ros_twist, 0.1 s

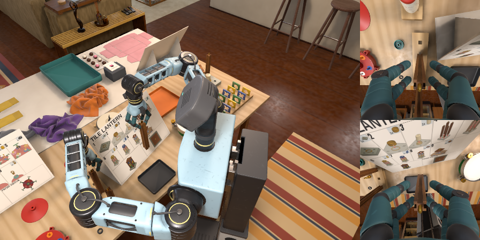R 389 -209 308, 0 0 -100, -52 -85 0, 36, tips 19 -26 131, 19 26 131, -19 16 130, -19 -15 130. L 546 22 198, 0 0 -100, -48 -88 0, 35, tips 19 26 131, 19 -26 131, -19 -26 131, -19 26 131. Base. Camera -2 509 1157, 18 -66 -72, -97 -26 -1

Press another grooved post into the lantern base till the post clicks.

right_twist: {linear: {x: 0.000, y: 0.000, z: 0.000}, angular: {x: 0.00, y: 0.00, z: 0.00}}
right_gripper: {position: 0.036}
right_thumb: {thumb_x: 0.000, thumb_y: 0.000, thumb_z: 0.000}
right_index: {index_x: 0.000, index_y: 0.000, index_z: 0.000}
right_middle: {middle_x: 0.000, middle_y: 0.000, middle_z: 0.000}
right_ring: {ring_x: 0.000, ring_y: 0.000, ring_z: 0.000}
left_twist: {linear: {x: 0.000, y: 0.000, z: 0.000}, angular: {x: 0.00, y: 0.00, z: 0.00}}
left_gripper: {position: 0.035}
left_thumb: {thumb_x: 0.000, thumb_y: 0.000, thumb_z: 0.000}
left_index: {index_x: 0.000, index_y: 0.000, index_z: 0.000}
left_middle: {middle_x: 0.000, middle_y: 0.000, middle_z: 0.000}
left_ring: {ring_x: 0.000, ring_y: 0.000, ring_z: 0.000}
cmd_vel: {linear: {x: 0.000, y: 0.000}, angular: {z: 0.00}}
